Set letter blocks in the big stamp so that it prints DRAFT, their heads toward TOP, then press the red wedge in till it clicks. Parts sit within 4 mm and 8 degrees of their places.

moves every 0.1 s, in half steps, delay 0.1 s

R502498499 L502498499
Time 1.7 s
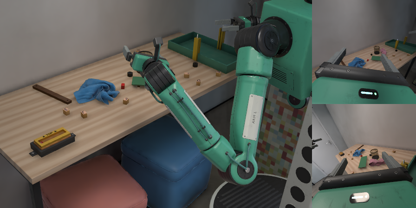C531 R572657684401507487488514598110e666717637 L488638564471507596592531525110e567698490

R502498506500502500500
R502498516500508500500
R504498535500516500500 L504498501
R504498552501522502500
R507498568501528502500
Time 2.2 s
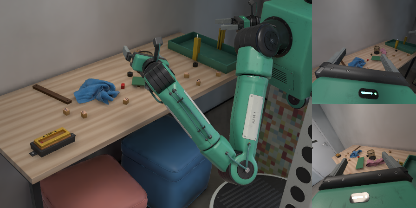C531 R572657689400507495496514599110e665717637 L488638564471507596592531525110e567698490

R511498577500534500500
R514498580500538500500
R518500581500538500500
R525500580500538500500
R529498581500538500500
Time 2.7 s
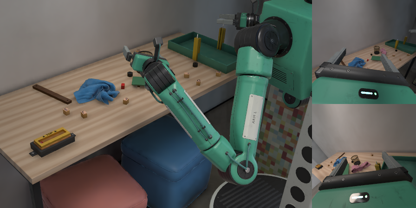C531 R575657709404507525526514596110e660717635 L488638564471507596592530525110e567698490

R532498578500536500500
R536498576500536500500e480494497
R537498567500534500500e490498502
R534498554501528502500e489498498
R526498537501520502500e491498499
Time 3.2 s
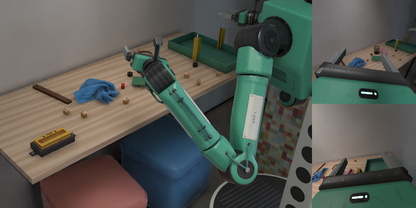C531 R583657728416507554554514583110e655715635 L488638564471507596592530525110e567698490

R516498522500514500500e501500504
R510498511e506500506
Re503500503
hold
hold
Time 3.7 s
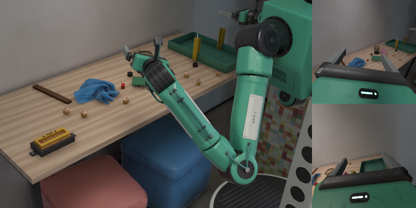C531 R586657732421507561561514578110e655715635 L488638564471507596592531525110e567698490

hold
hold
R504498501
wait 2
R504498499
hold
L501498502
L498500507
L495500515501500502500
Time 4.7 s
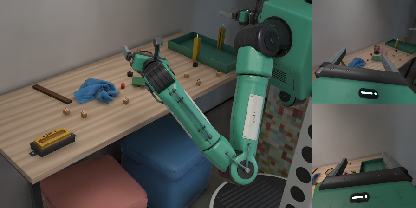C531 R586657732421507561561514578110e655715635 L488638564471507596592531525110e567698490

L492502520
L488504526501500502500
L486506533501498504500
L486506539
L484506544501500504500
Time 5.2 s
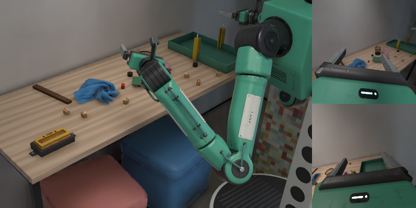C531 R586657732421507561561514578110e655715635 L484639570471506596591532526110e564699492

L482506551502500506500
L482508557502500506500
L484508563503500508500
L486508569501500508500
L489510576502500510500e467502520
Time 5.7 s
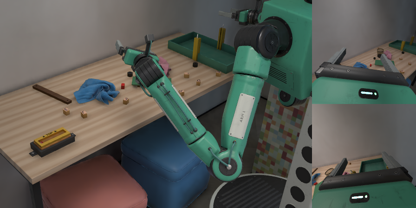C531 R586657732421507561561514578110e655715635 L479642584471503596590536526110e557701497

L493508581500500513500e465502521
L497508586501500515500e464502524
L503506592501500515500e461500527
L511506596500502517500e459500528
L518504598501504521500e458498530
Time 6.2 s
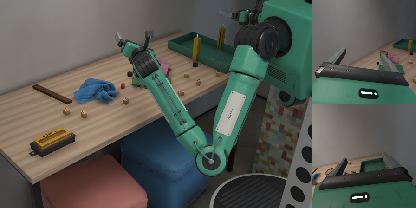C531 R586657732421507561561514578110e655715635 L477644606471499596585545527110e547701503

L527502599500504523500e455496529
L537502602501504525500e456494531
L545502601503506526500e454492531
L548498598506504530500e453488530
L546490587515502529500e454486527
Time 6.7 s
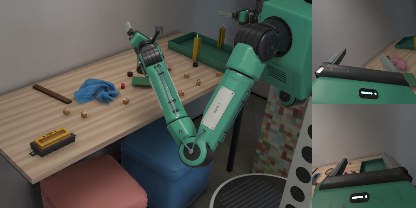C531 R586657732421507561561514578110e655715635 L484646633476492597575562524110e536700512

L537476567527498527500e461484521
L520464537537496521500e469484513
L510452511544496516500e477486508
L513444495547500517500e482492509
L530438489549506523500e483496517
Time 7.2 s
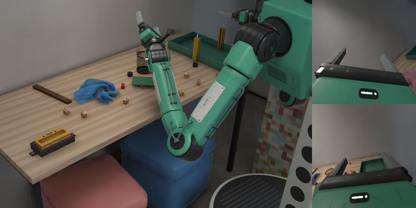C531 R586657732421507561561514578110e655715635 L491639647477463590560568543110e528697516

L550436492550512533500e481500530
L589438504549520548500e478502551
L625446517545524560500e473502567
L652460528540526569500e468500582
L671478532535526574500e464494589
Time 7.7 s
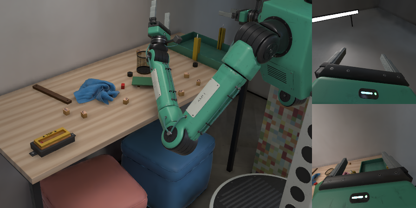C531 R586657732421507561561514578110e655715635 L509624648509425566545562564110e523697526

L681500531532528578500e462488595
L686520527530532583500e462480596
L686542520527534586500e461470599
L681562512525534587500e461462597
L667582504524534589500e459456593
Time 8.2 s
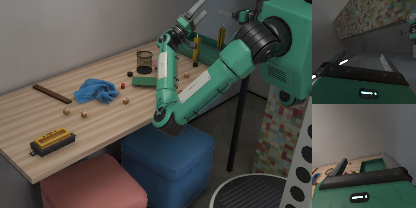C531 R586657733421507561561514578110e655715635 L555626655573440533518564575110e515694550

L649594495524534589500e461448593
L628604488525534587500
L604610482526534584500
L577612479528532583500
L550612480527532582500e472430570
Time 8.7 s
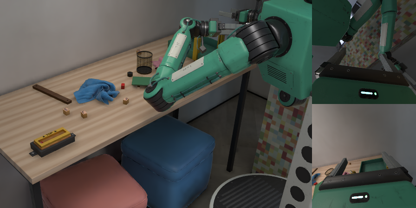C531 R586657733421507561561514578110e655715635 L591652654600507499498551586110e506682573

L524610483526530578500e474428564
L500604487525528574500e479428559
L478596491524528572500e481428554
L460584495522528568500e483428548
L448572502522526567500e486428543
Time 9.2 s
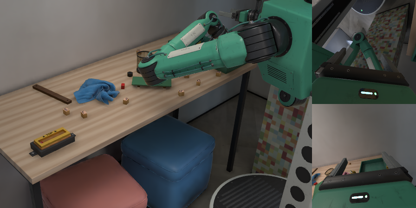C531 R586657733421507561561514578110e655715635 L595680650570570484495526596110e500664589

L439558507520522563500e491432539
L433544509517520560500e493436534
L429534511516520556500e496440531
L428524513516518551500e496442525
L431514514515516548500e497446522
